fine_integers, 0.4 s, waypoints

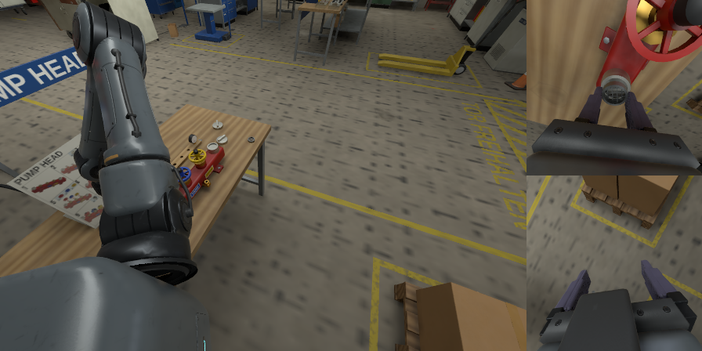R 348 -219 848, 48 0 -88, 0 -100 0, 94. L -171 464 955, -8 -13 -99, 92 -39 -2, 42. Base. Head 75 52. Camera 180 73 1594, 16 60 -78, 96 -26 0
34814,-21916,84779,-30425,-10,-7695,9400,-17128,46444,95524,25533,16958,-2161,4193,0,0,0,13053,9003

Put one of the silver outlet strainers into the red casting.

34846,-21922,84790,-30425,-12,-7698,9400,-17183,46422,94701,26147,17523,-3096,3172,2,-1,1,13037,9007
